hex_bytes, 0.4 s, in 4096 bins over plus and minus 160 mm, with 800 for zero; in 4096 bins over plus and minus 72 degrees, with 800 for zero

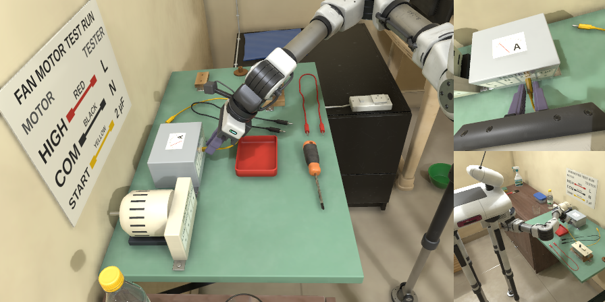R -104 576 689, -62 78 3, 6 1 100, 16. Base. Camera 1485, -7 65 75, 99 11 0

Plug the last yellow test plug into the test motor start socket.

81380879D800800800CDB800800800
